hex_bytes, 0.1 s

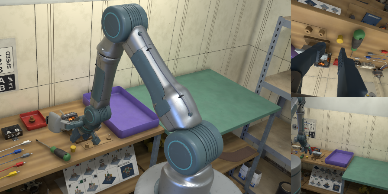R -195 855 1125, -41 81 41, -79 -9 -61, 40. Camera 930, 6 48 87, 99 -12 0

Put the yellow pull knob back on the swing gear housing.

83182F8077F57D878F8EC
